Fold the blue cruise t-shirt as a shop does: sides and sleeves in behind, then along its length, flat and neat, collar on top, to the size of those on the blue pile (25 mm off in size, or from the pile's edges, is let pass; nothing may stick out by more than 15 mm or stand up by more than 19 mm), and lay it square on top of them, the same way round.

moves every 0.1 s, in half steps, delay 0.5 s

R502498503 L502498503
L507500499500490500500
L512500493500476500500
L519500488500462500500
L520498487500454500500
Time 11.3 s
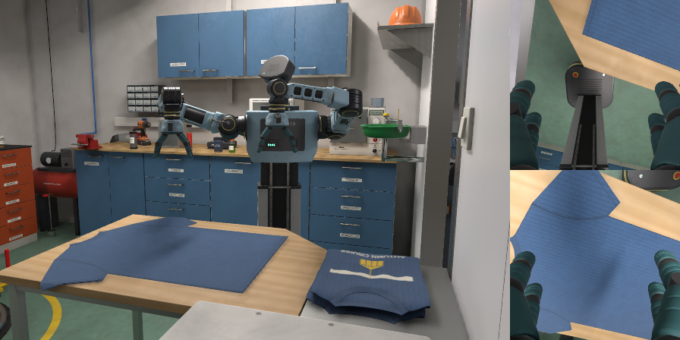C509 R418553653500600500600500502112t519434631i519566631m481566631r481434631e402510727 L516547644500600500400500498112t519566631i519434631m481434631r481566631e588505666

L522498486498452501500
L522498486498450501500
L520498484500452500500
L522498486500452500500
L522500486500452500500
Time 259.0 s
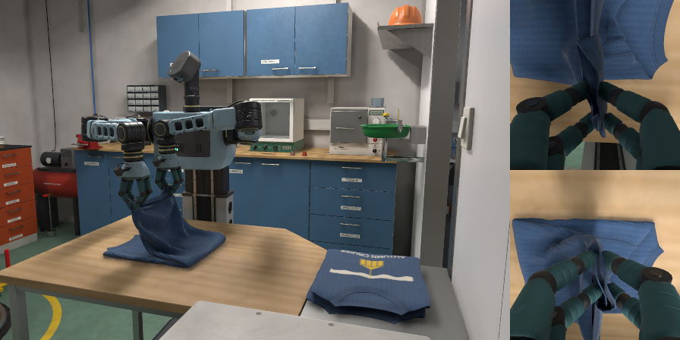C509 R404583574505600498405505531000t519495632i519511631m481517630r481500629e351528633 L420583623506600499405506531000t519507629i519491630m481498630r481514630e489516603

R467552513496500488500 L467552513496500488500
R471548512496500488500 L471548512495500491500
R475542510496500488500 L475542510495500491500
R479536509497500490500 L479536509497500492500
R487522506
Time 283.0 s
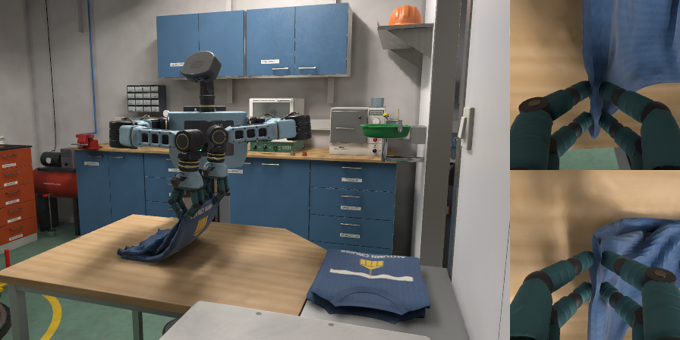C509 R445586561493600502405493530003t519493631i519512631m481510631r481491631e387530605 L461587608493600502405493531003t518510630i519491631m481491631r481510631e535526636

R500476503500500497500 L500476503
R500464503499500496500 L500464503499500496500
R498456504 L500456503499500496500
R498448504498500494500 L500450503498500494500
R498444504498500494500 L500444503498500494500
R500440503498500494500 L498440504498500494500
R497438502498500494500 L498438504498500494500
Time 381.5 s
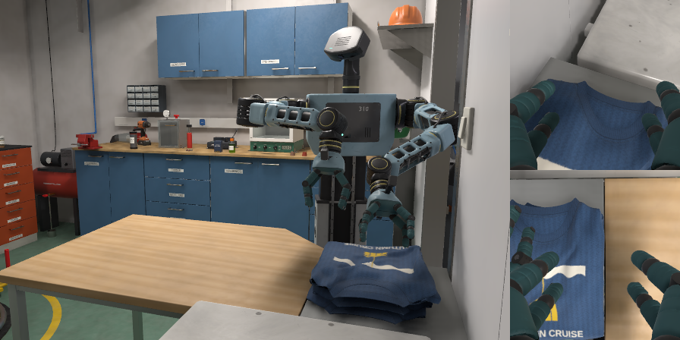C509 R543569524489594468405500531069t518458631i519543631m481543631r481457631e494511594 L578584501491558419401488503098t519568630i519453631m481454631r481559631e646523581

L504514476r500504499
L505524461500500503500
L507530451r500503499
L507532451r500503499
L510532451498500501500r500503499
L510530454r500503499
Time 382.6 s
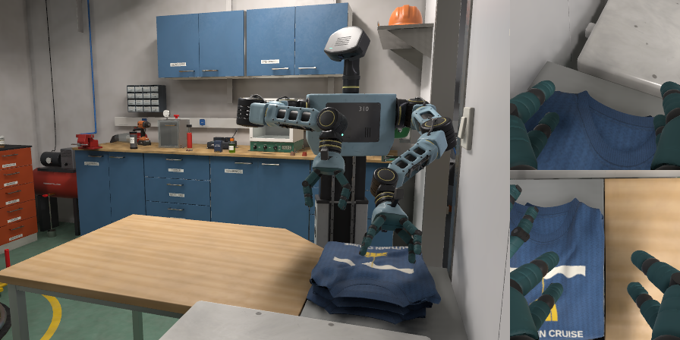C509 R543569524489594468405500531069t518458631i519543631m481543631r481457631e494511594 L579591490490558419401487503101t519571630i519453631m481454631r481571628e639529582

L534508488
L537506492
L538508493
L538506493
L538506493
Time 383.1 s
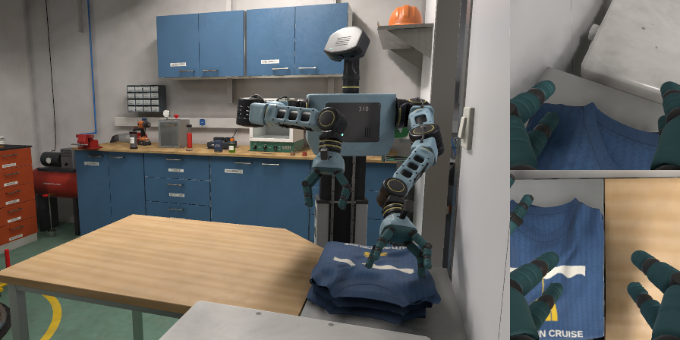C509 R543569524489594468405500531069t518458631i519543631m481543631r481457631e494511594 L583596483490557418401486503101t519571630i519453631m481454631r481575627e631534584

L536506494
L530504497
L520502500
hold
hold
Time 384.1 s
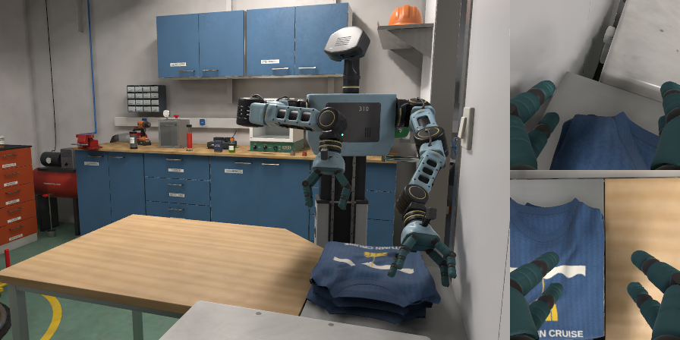C509 R543569524489594468405500531069t518458631i519543631m481543631r481457631e494511594 L594599478490557418401486503101t519571630i519453631m481454631r481576627e635536584

L503496508
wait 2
L502496506
hold
L502498506
L505508506
L506520508
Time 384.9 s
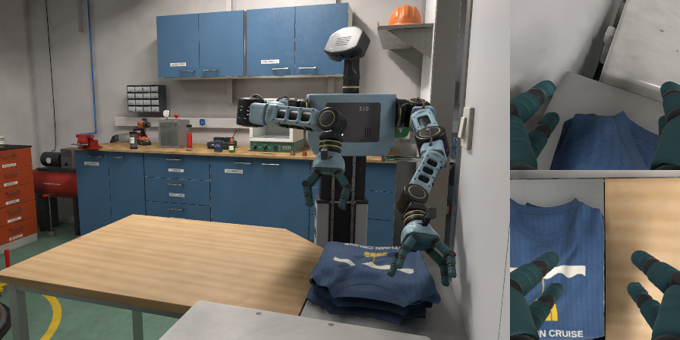C509 R543569524489594468405500531069t518458631i519543631m481543631r481457631e494511594 L594599478490557418401486503101t519571630i519453631m481454631r481576627e636536584

L507526509
L507528509
L506528511
L506526511
L504526512
L504524512
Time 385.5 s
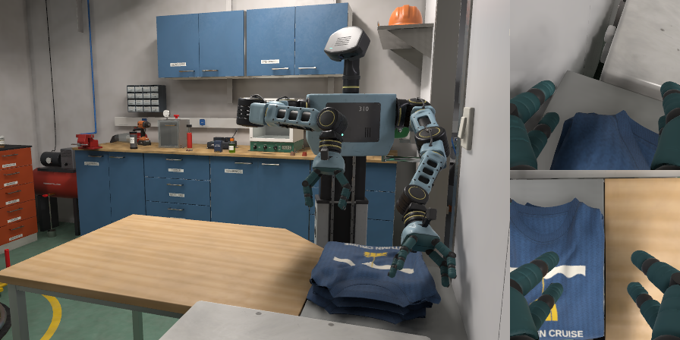C509 R543569524489594468405500531069t518458631i519543631m481543631r481457631e494511594 L594600479490557418401486503101t519571630i519453631m481454631r481576627e635537584

L501516512
L497506510
L495498509
L493496511
L493496511
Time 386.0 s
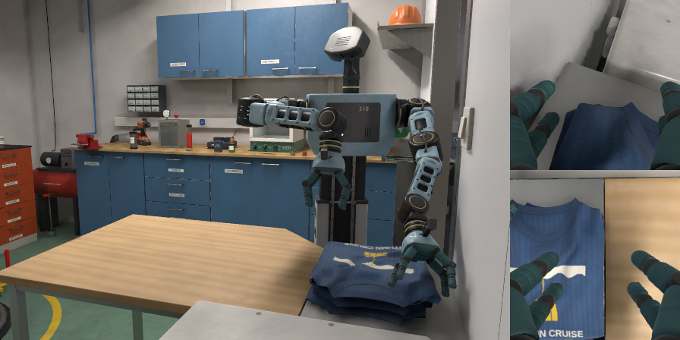C509 R543569524489594468405500531069t518458631i519543631m481543631r481457631e494511594 L595606479490557418401486503101t519571630i519453631m481454631r481576627e631541587

L490496510
L490496510
L489496511
L489496511e477504510
L490496510e473504511
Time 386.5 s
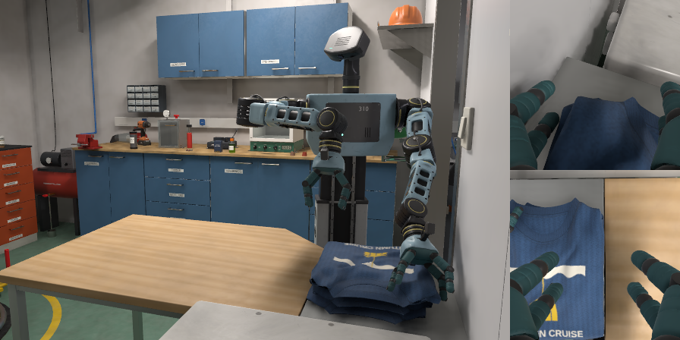C509 R543569524489594468405500531069t518458631i519543631m481543631r481457631e494511594 L594608480490557418401486503101t519571630i519453631m481454631r481576627e627543589

L493496511e471506512
L493496511e479504509
Le487502506
hold
L502496506
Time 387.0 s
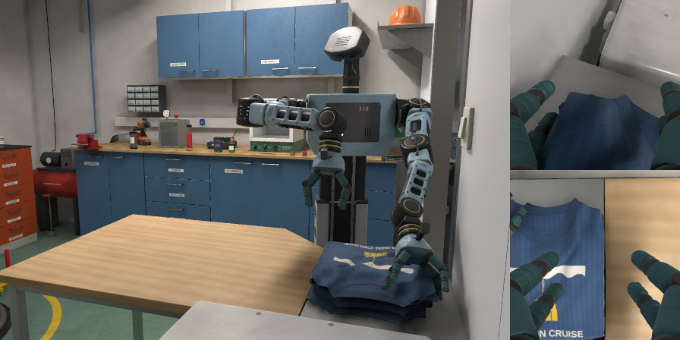C509 R543569524489594468405500531069t518458631i519543631m481543631r481457631e494511594 L591608481490557418401486503101t519571630i519453631m481454631r481576627e625543589

hold
hold
L503496508501498502500
hold
hold
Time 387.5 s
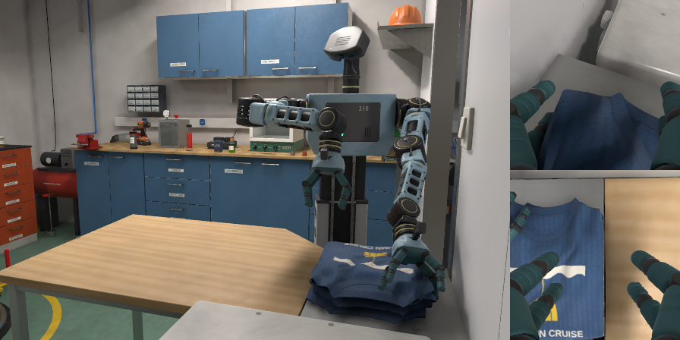C509 R543569524489594468405500531069t518458631i519543631m481543631r481457631e494511594 L590608482490557418401486503101t519571630i519453631m481453631r481576627e621544592

L502496506500500500500
L507496505
L510496503
L514496502
L516496500
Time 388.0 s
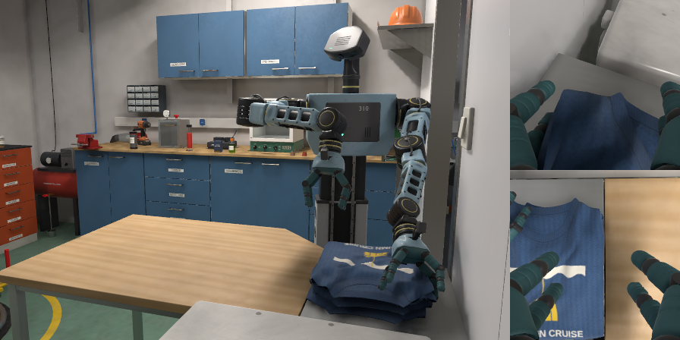C509 R543569524489594468405500531069t518458631i519543631m481543631r481457631e494511594 L590608482490557419401486502101t519571630i519453631m481453631r481576627e621544591

L517496502
L517496502
L517494502
L516492500
L513486500
L508480501
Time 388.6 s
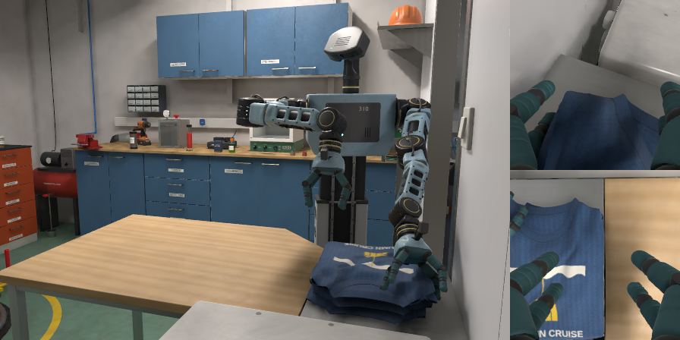C509 R543569524489594468405500531069t518458631i519543631m481543631r481457631e494511594 L591608481490557419401486502101t519571630i519453631m481453631r481576627e622544591

L507474502e540474479
L505472503
L505468503
L502468503
L500466503
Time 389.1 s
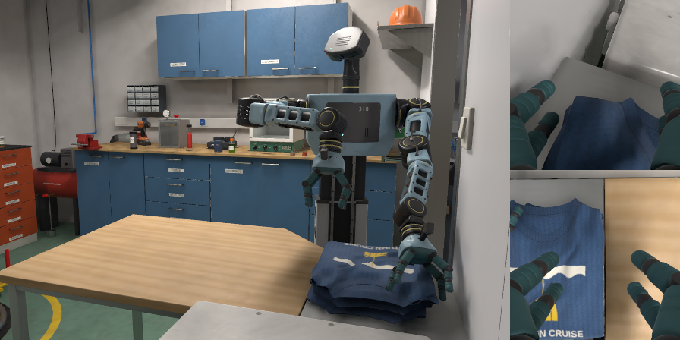C509 R543569524489594468405500531069t518458631i519543631m481543631r481457631e494511594 L594608480490557419401486502101t519571630i519453631m481453631r481576627e625543590

L500466503
L500472503
L501480504
hold
hold
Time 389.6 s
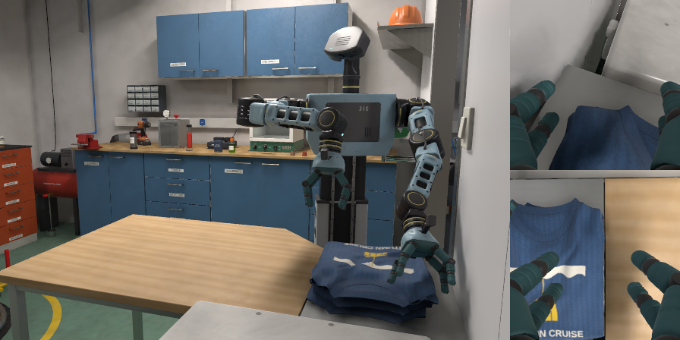C509 R543569524489594468405500531069t518458631i519543631m481543631r481457631e494511594 L594603479490557418401486502101t519571630i519453631m481453631r481576627e632538585

hold
hold
R498496504t500488500i500512500m500512500r500488500 L489494509
R497494505t500476500i500523500m500523500r500477500 L476490514
R495492507 L462488517
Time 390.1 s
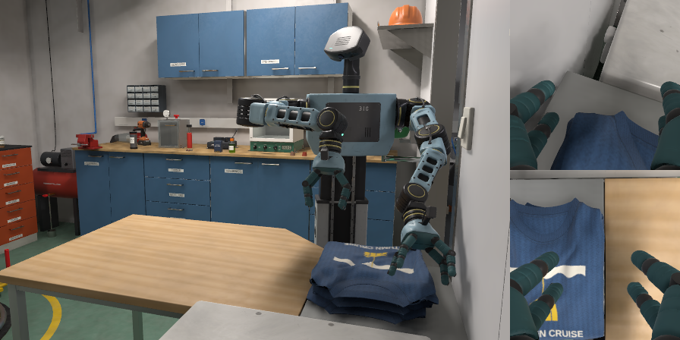C509 R543569524489594468405500531069t518458631i519543631m481543631r481457631e494511594 L594598479490557419401486502101t519571630i519453631m481453631r481576627e636534584

R494490505i500513499m500513499 L458486521
R492490506 L459486519
R492488506498500501500 L460484521
R493488508 L466482524
R492488506 L468480528
R495490507 L482484522
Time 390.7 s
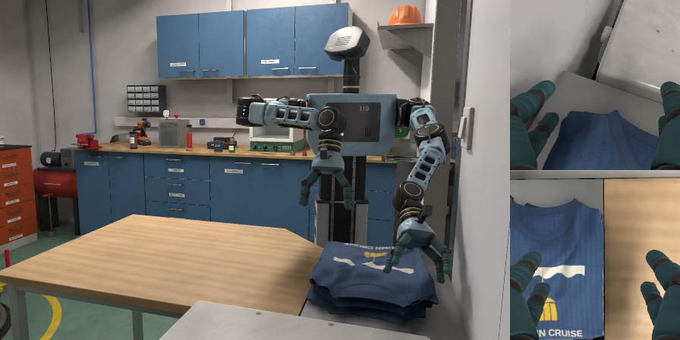C509 R543568524489594468405500531108t518437631i519561632m481561632r481439632e493511595 L591597480490557419401486502101t519571630i519453631m481453631r481576627e635534584

R498494504
hold
L501498504
hold
hold
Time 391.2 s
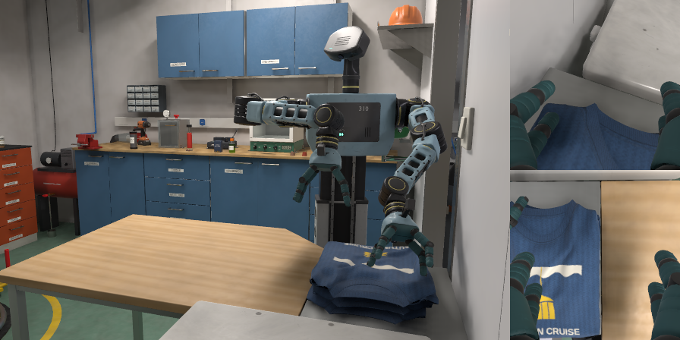C509 R541566525489594467405500531112t518434631i519566631m481566631r481434631e491510596 L582594484490557419401486502101t519571630i519453631m481453631r481576627e633532583

hold
hold
R502498503
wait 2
R498494504 L495488517t500495501i500481500m500481500r500490504
R495490507 L491478530
R491486507 L489468544
R489484509 L492464552i500494499
R489484509 L495462555r500499501e538462490
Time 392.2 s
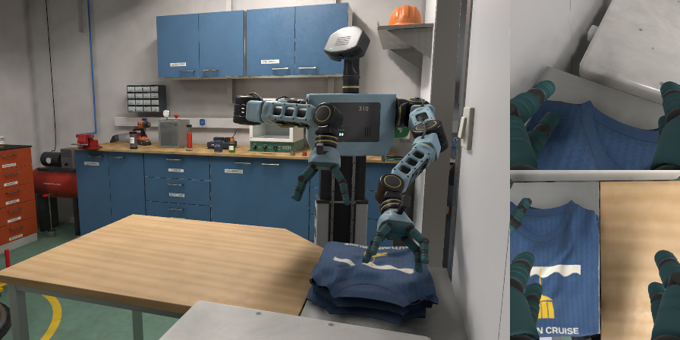C509 R541566525489594467405500531112t518434631i519566631m481566631r481434631e491510596 L581593485490557419401486502101t519571630i519453631m481453631r481576627e633531583

R489484509 L495460555m500499500
R489484509 L498460552
R488484507497500500500 L500462551502502499500
R488484507 L504462550503502498500
R488482507 L507462548504502499500
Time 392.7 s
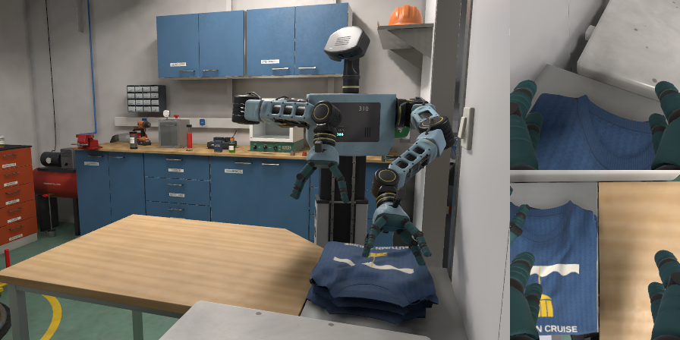C509 R539564526489594467405500531112t518434631i519566631m481566631r481434631e490509597 L579589490490557418401486502112t519566631i519435631m481435631r481566631e638527582

R489482509 L510462545506504498500
R487482510 L513462543506504498500
R487482510 L515462542506504495500
R487482510 L515462542506504495500
R486482508 L517462540508504497500
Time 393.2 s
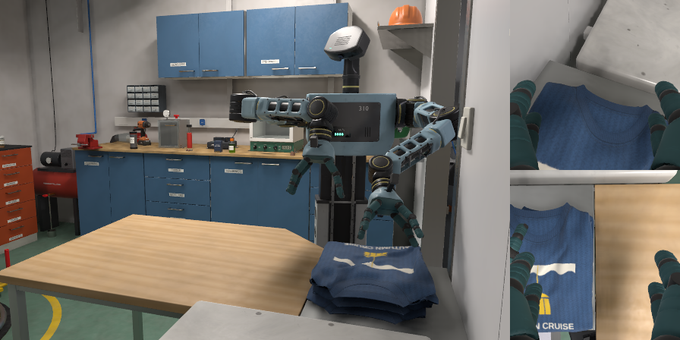C509 R537561527489593466405500531112t518434631i519566631m481566631r481434631e487508599 L579582501490557419401486503112t519566631i519435631m481434631r481566631e646520580

R486484508 L517462540508506497500
R488484507498500501500 L517462540508506497500
R489482509 L517462540506506495500
R487482510 L517464540509504495500e522466508
R487482510 L517464540509504495500
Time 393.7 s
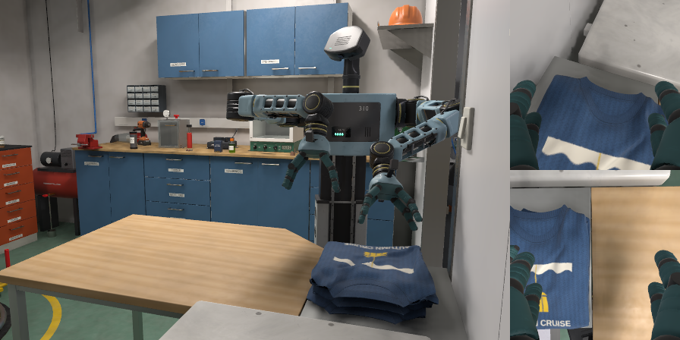C509 R534558528489593466405500531112t518434631i519566631m481566631r481434631e485507601 L581575509489560421401488505112t519566631i519435631m481434631r481566631e653513581

R487484510e493488508 L517464538509504495500
R488484507 L517466538506506495500
R488484507 L519466534506508495500
R489484509 L519468534508510494500
R489484509 L521470530509510495500
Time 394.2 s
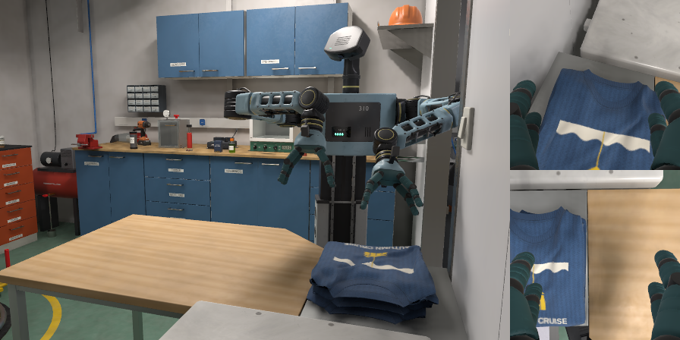C509 R531554529489593465405500531112t518434631i519566631m481566631r481434631e483506602 L584567517487564424401491509112t519566631i519435631m481434631r481566631e660507582

R491486507498500501500 L519472528508510494500
R491486507 L521474527508512494500
R491486507 L521472527509512493500
R491486507 L521474527511512494500
R492488506 L521472527511512494500
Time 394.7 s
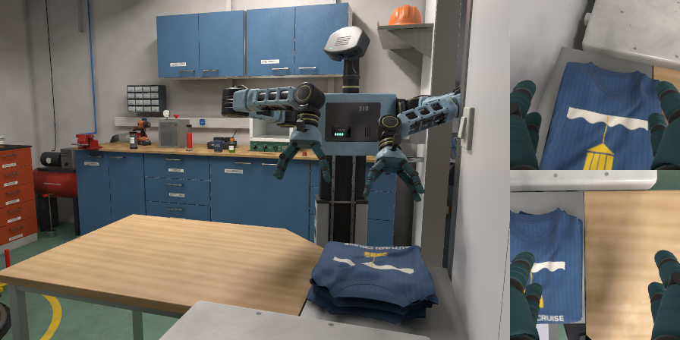C509 R528551531489593465405500531112t518434631i519566631m481566631r481434631e481504605 L587561525486568428401494513112t519566631i519435631m481434631r481566631e666501585

R492488506 L521474527509512495500
R492490506 L520472525508512494500
R492490506 L520474525508512494500
R494492505 L520476525508512494500
L515482519506508495500
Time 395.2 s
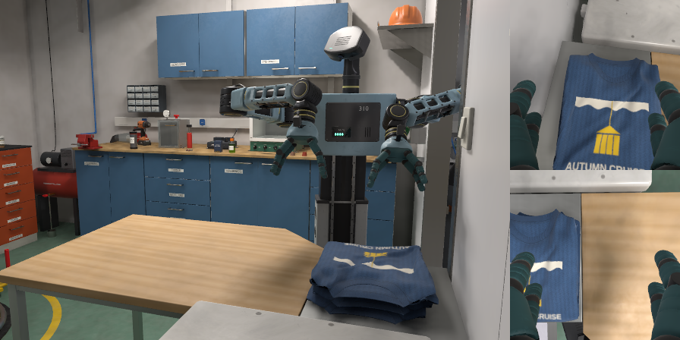C509 R526549532488593465405500531112t518434631i519566631m481566631r481434631e479503606 L591555530484573434402497521112t519566631i519435631m481434631r481566631e672497588

R500496503
hold
hold
hold
hold
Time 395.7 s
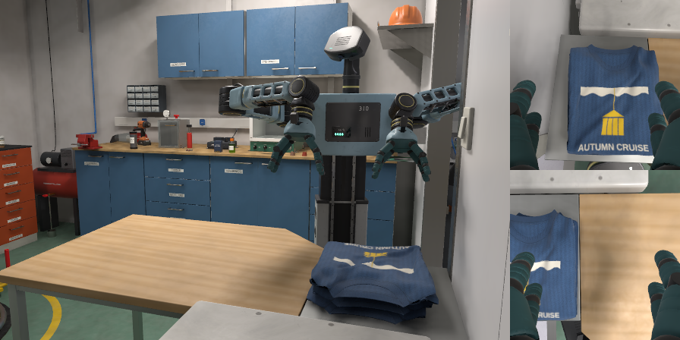C509 R524547533488593465405500531112t518434631i519566631m481566631r481434631e478503607 L595550535481578440404499529112t519566631i519435631m481434631r481566631e678494592

hold
L500500500
hold
hold
hold
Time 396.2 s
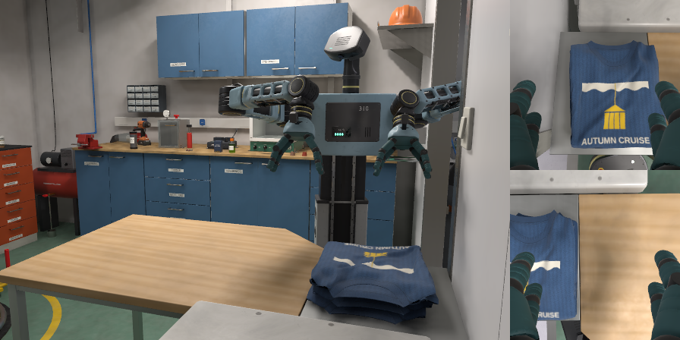C509 R524547533488593465405500531112t518434631i519566631m481566631r481434631e478503607 L596549536481579441405500531112t519566631i519435631m481434631r481566631e679494593

hold
hold
hold
hold
hold
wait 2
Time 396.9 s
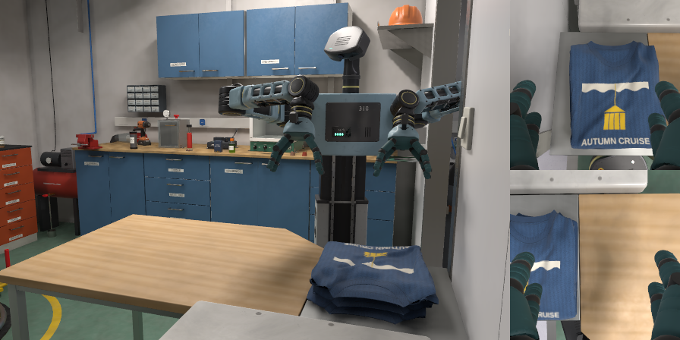C509 R524547533488593465405500531112t518434631i519566631m481566631r481434631e478503607 L596549536481579441405500531112t519566631i519435631m481434631r481566631e678494592

hold
hold
hold
hold
hold
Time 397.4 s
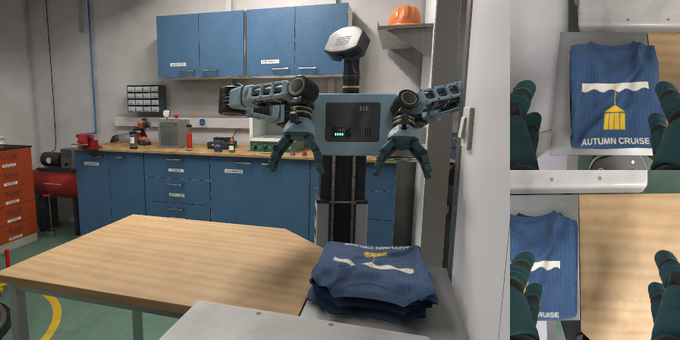C509 R524547533488593465405500531112t518434631i519566631m481566631r481434631e478503607 L596549536481579441405500531112t519566631i519435631m481434631r481566631e678494592

done
